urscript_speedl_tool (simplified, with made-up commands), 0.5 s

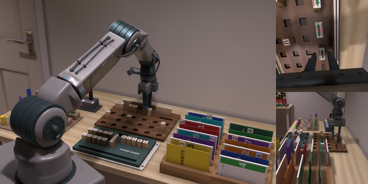R 47 667 1339, 0 100 0, 40 0 92, 31. Base. Camera 1532, 0 41 91, 100 -1 0

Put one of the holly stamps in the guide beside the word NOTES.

speedl(in_tool([0.000, 0.000, 0.047, 0.00, 0.00, 0.00]), a=5)
rq_move(183)
set_base([0.000, 0.000, 0.000])
